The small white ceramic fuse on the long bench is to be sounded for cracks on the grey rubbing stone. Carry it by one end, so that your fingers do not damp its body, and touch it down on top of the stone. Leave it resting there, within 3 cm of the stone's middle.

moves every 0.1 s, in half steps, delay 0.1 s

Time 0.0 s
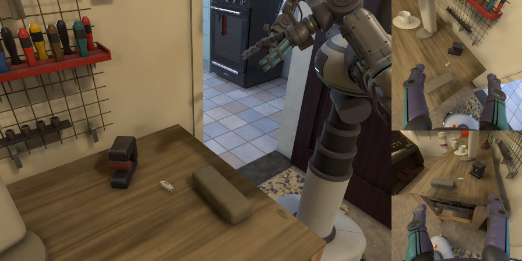C532 R545577484443543430423500563083t500450596i508549597m492549597e595531555 L532548407419557512505486599083t500550596i508451597m492451597e590559366

hold
L492506502497502501500t500496500i500504500m500504500
L480516501496508499500t500493500i500507500m500507500
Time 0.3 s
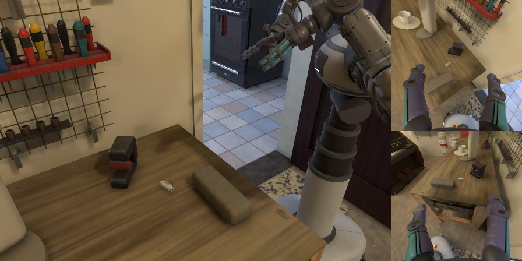C532 R545577484443543430423500563083t500450596i508549597m492549597e595531555 L531548407419557512505486599083t500550596i508451597m492451597e590559366

L464530502493514500500t500490500i500510500m500510500
L452542503487518501500t500489500i500511500m500511500
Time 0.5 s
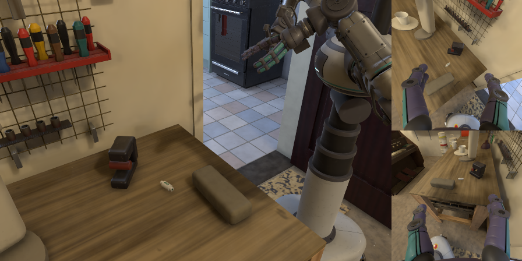C532 R545577484443543430423500563083t500450596i508549597m492549597e595531555 L528550407420558514509488599078t500545596i508456597m492456597e590559366

L439550504484522501500t500491500i500511500m500511500
L431556505483526500500t500493500i500511500m500511500
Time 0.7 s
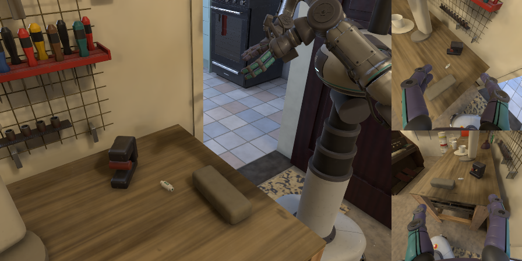C532 R545577484443543430423500563083t500450596i508549597m492549597e595531555 L523556407421558517516493598064t500538596i508463597m492463597e590560366

L427560503483528500500t500495500i500511500m500511500
L426560505483528500500t500495500i500511500m500511500
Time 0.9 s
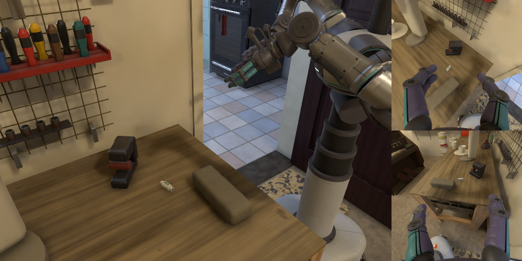C532 R545577484443543430423500563083t500450596i508549597m492549597e595531555 L515562408423560521526500596054t500534596i508469597m492469597e588560367

L426560505483528500500t500494500i500505500m500505500
L426560505481528499500t500492500i500505500m500505500
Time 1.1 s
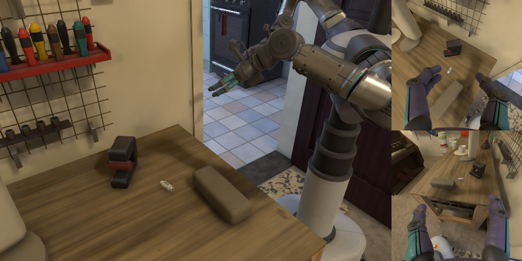C532 R545577484443543430423500563083t500450596i508549597m492549597e595531555 L506569408425561526537506593045t500532596i508475597m492475597e585559368

L428560506483528500500t500492500i500504500m500504500
L428560506483528500500t500499500i500501500m500501500
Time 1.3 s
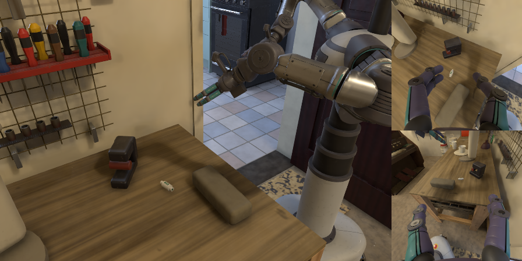C532 R545577484443543430423500563083t500450596i508549597m492549597e595531555 L498576409429564529546512588039t500527596i508477597m492477597e580557371

L427560503482528502500t500492498i500510498m500510498
L426560505482528502500t500498500i500501500m500501500
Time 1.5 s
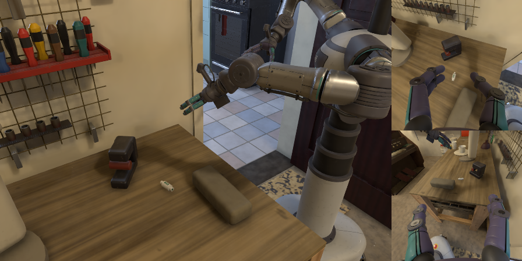C532 R545577484443543430423500563083t500450596i508549597m492549597e595531555 L490582409432566532555517581036t500525596i508478597m492478597e573555375

L432554504483526500500t500495499i500504499m500504499
L443546502484522501500t500499500i500497500m500497500
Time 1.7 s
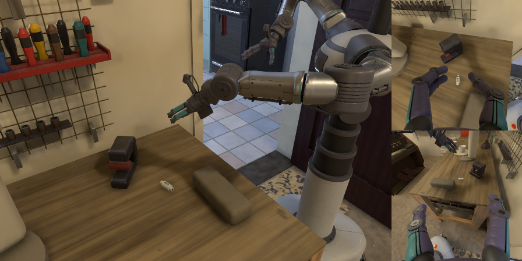C532 R545577484443543430423500563083t500450596i508549597m492549597e595531555 L483589410435568535563523574029t500522596i508482597m492482597e566556380

L460534501490514500500i500498500m500498500
L473522501
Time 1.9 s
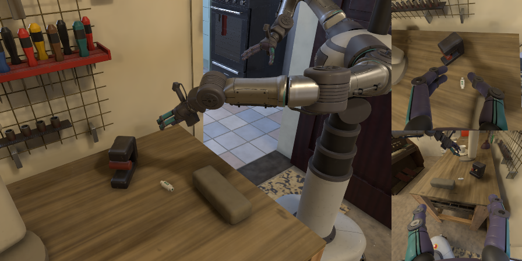C532 R545577484443543430423500563083t500450596i508549597m492549597e595531555 L477594410438569536569526568028t500521596i508481596m492481596e560559386

L484512501499502502500
hold
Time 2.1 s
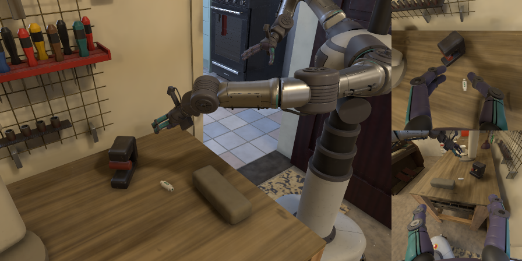C532 R545577484443543430423500563083t500450596i508549597m492549597e595531555 L474596410438570537570527567029t500521596i508480596m492480596e557562390

hold
hold
hold
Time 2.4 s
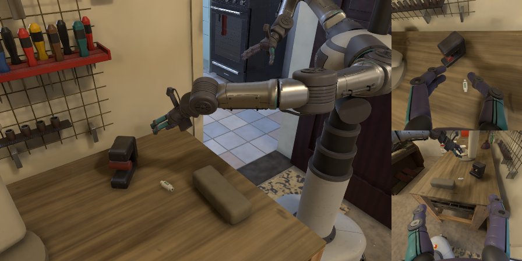C532 R545577484443543430423500563083t500450596i508549597m492549597e595531555 L474596410438569537570527566030t500521596i508480597m492480597e556562391

hold
R500508500e500508500 L500506500e500510500
R500520500e500520500 L500520500e500522500
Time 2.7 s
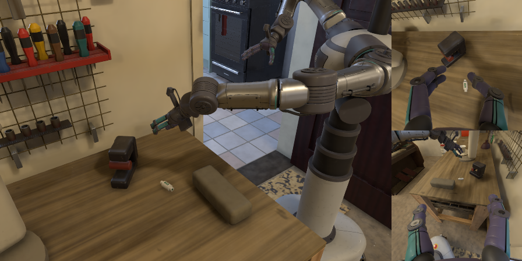C532 R545577484443543430423500563083t500450596i508549597m492549597e595531555 L474596410438569537570527566030t500521596i508480597m492480597e556562391

R500532500e502534501 L500534500e500534500
R502544501e499544502 L500544500e500542500
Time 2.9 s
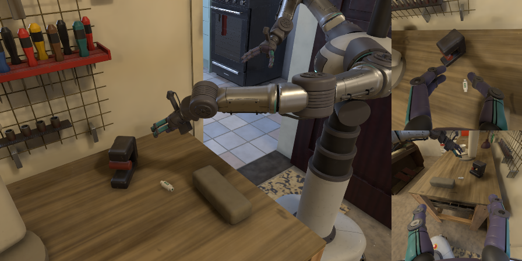C532 R545580484443543430423500563083t500450596i508549597m492549597e595533555 L474600410438569537570527566030t500521596i508480597m492480597e556565391

R502554501e493550503 L502552501e500548500
R500548500e494546501 L502546501e500544500
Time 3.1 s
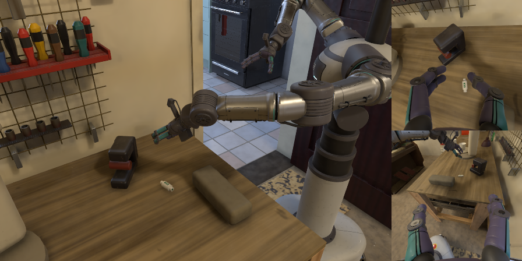C532 R545586484443543430423500563083t500450596i508549597m492549597e595538555 L474605410438569537570527566030t500521596i508480597m492480597e556569391

R500540500e500540500 L500540500e499540502
R500538500e503538499 L500538500e499540502
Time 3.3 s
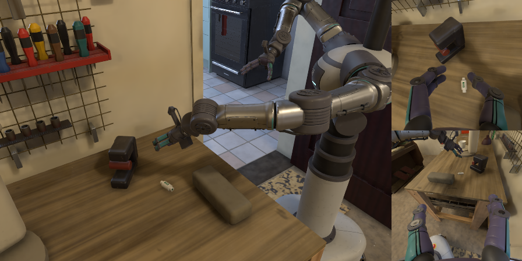C532 R545591484443543430423500563083t500450596i508549597m492549597e594544555 L474610410438569537570527566030t500521596i508480597m492480597e556574391

R500542500e500542500 L500542500e500544500
R500542500e500542500 L500542500e500544500
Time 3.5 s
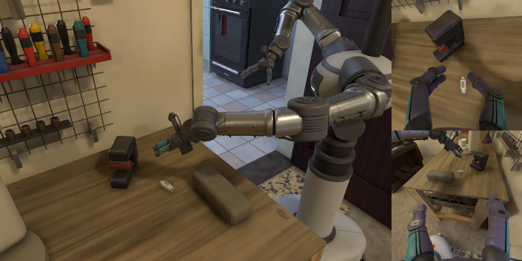C532 R545596484443543430423500563083t500450596i508549597m492549597e594548555 L474615410438569537570527566030t500521596i508480597m492480597e556579391

R502542501e500542500 L500542500e500542500
R502542501e500542500 L502540501e500540500
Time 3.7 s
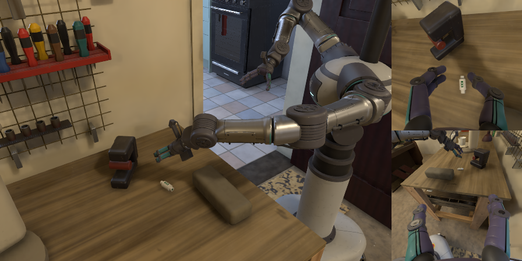C532 R545600484443543430423500563083t500450596i508549597m492549597e594553555 L474619410438569537570527566030t500521596i508480597m492480597e556584391

R499538502e502540501 L502538501e500540500
R500538500e500540500 L500538500e499540502
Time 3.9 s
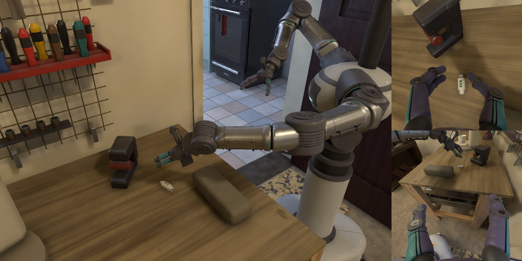C532 R545605484443543430423500563083t500450596i508549597m492549597e594557555 L474624410438569537570527566030t500521596i508480597m492480597e556588391

R500536500e501538498 L500536500e499540502
R500528500e507532497 L500528500e500536500
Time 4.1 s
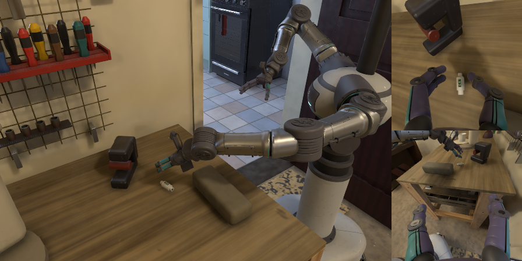C532 R545609484443543430423500563083t500450596i508549597m492549597e594562555 L474628410438569537570527566030t500521596i508480597m492480597e556593391

R500516500e508520498 L500516500e500522500
hold
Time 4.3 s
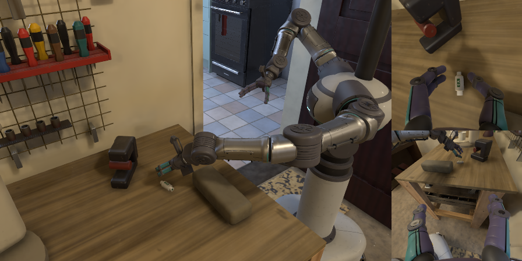C532 R545612484443543430423500563083t500450596i508549597m492549597e595565555 L474631410438569537570527566030t500521596i508480597m492480597e556597391

hold
hold
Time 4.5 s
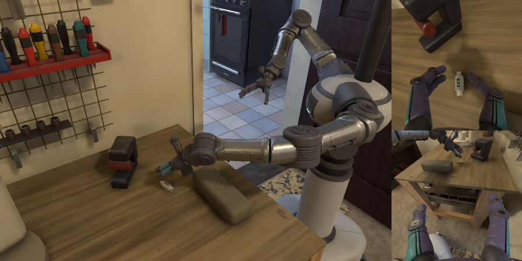C532 R545612484443543430423500563083t500450596i508549597m492549597e596566555 L474631410438569537570527566030t500521596i508480597m492480597e556598391

hold
hold
L492512504
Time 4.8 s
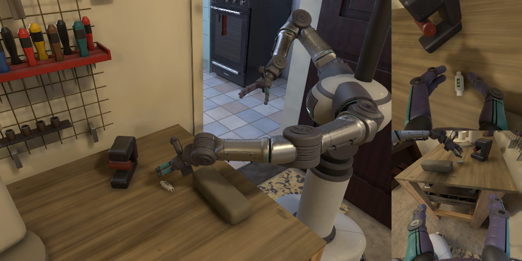C532 R545612484443543430423500563083t500450596i508549597m492549597e596566555 L474631410438569537570527566030t500521596i508480597m492480597e556597391

L485524507
L487534505
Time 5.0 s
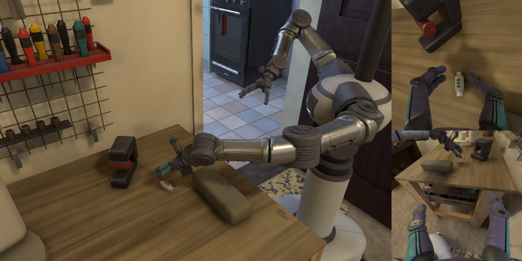C532 R545612484443543430423500563083t500450596i508549597m492549597e596566555 L473632411438569537570527566030t500521596i508480597m492480597e555598392

L492540502498498499500
L496534502
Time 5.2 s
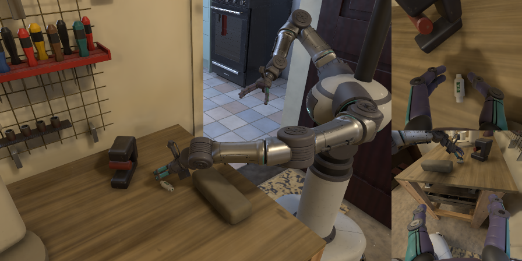C532 R545612484443543430423500563083t500450596i508549597m492549597e596566555 L472636411438569537570527566030t500521596i508480597m492480597e554601395

L499524502
L500514500
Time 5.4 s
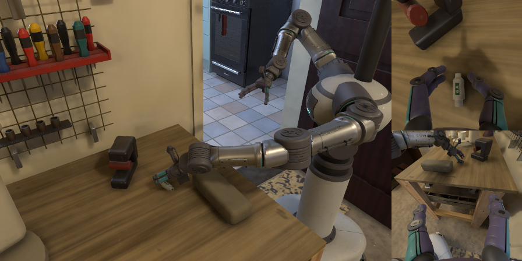C532 R545612484443543430423500563083t500450596i508549597m492549597e596566555 L471640411438570536569527567030t500521596i508480597m492480597e553603396

L500508500
hold
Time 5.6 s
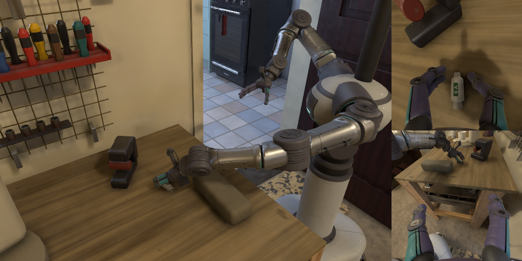C532 R545612484443543430423500563083t500450596i508549597m492549597e596566555 L471642411438570536569527567030t500521596i508480597m492480597e553604397

hold
Lt500497500i500503500m500503500
Lt500494500i500507500m500507500
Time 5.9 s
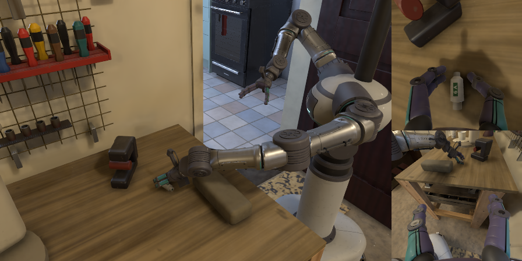C532 R545612484443543430423500563083t500450596i508549597m492549597e596566555 L471642411438570536569527567029t500521596i508480597m492480597e553604397

Lt500491500i500510500m500510500
Lt500495500i500504500m500504500
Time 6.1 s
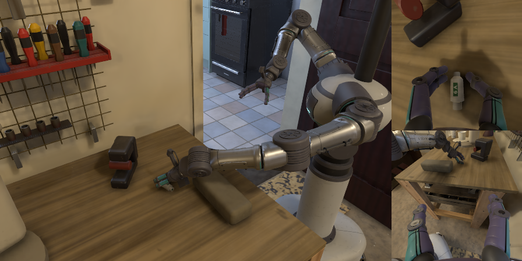C532 R545612484443543430423500563083t500450596i508549597m492549597e596566555 L471642411438570536569527567022t500517596i508484597m492484597e553604397

Lt500495499i500504499m500504499
Lt500491497i500506498m500507498
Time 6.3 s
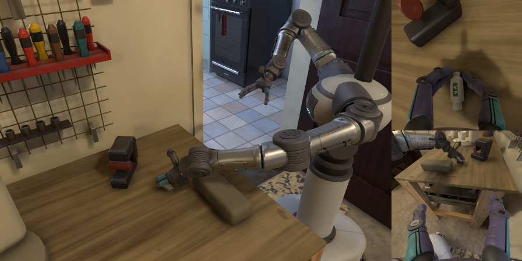C532 R545612484443543430423500563083t500450596i508549597m492549597e596566555 L471642411438570536569527567015t500514596i508487597m492487597e553604397

Lt500489496i500508497m500509497
Lm500509497
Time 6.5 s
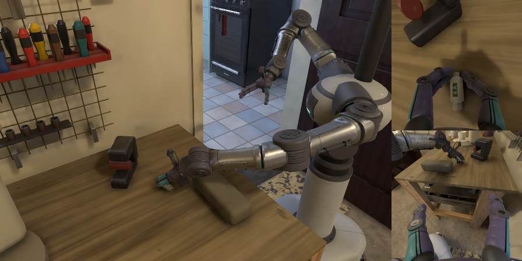C532 R545612484443543430423500563083t500450596i508549597m492549597e596566555 L471642411438570536569527567012t500512595i508489596m492487596e553604397

L502496501t500490496i500507498m500510496
L502490501m500511496
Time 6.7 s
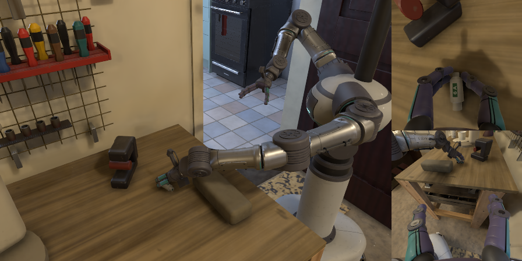C532 R545612484443543430423500563083t500450596i508549597m492549597e596566555 L471642411438570536569527567011t500511595i508490596m492487596e553604397

L501480498t500494498i500504499m500508498
L501464498i500502500
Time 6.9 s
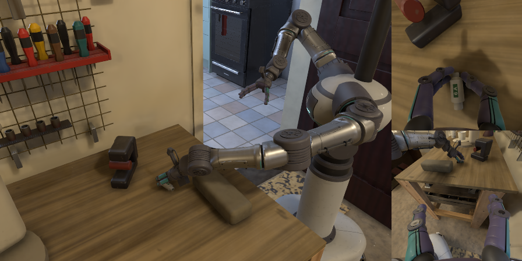C532 R545612484443543430423500563083t500450596i508549597m492549597e596566555 L471640411438570536569527567010t500511595i508491596m492488596e553603396

L506450499
L512440496
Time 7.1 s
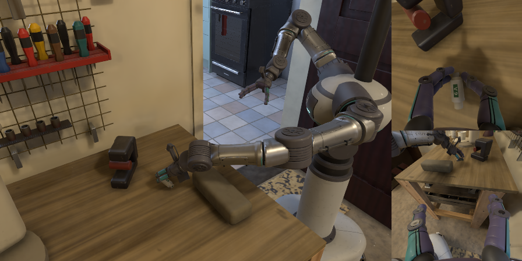C532 R545612484443543430423500563083t500450596i508549597m492549597e595566555 L471636411438570536569527567011t500512595i508491596m492487597e553601396

L518444495t500493497i500503499m500509497
L519456494
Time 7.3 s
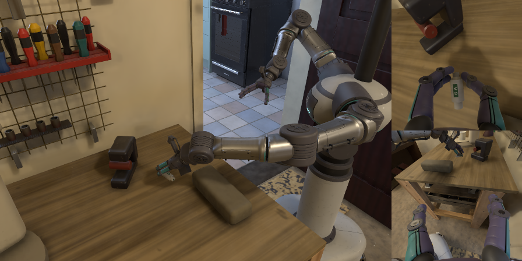C532 R545612484443543430423500563083t500450596i508549597m492549597e595566555 L473629411438570536569527567011t500512595i508491596m492487597e555598393

L515470496
L511484498
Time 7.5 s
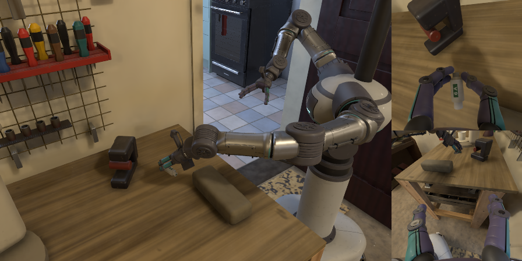C532 R545612484443543430423500563083t500450596i508549597m492549597e595566555 L475625410438570536569527567011t500511595i508491596m492487597e557595391

L506494499
L503498499
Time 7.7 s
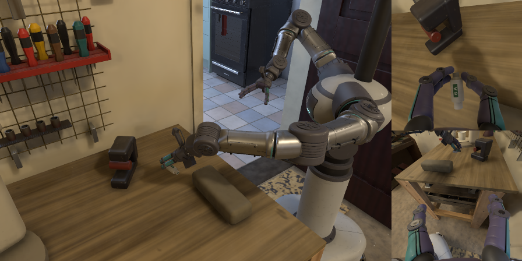C532 R545612484443543430423500563083t500450596i508549597m492549597e595566555 L476624410438570536569527567011t500511595i508491596m492487597e558594389

hold
hold
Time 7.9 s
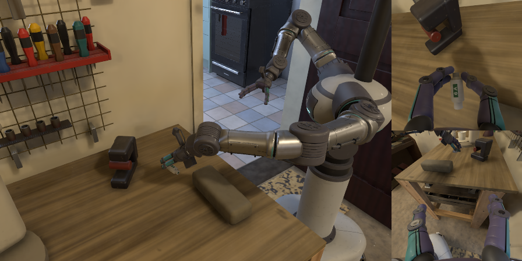C532 R545612484443543430423500563083t500450596i508549597m492549597e595566555 L476624410438570536569527567011t500511595i508491596m492487597e558594389

L516496494501494498500
L538492487499486497500
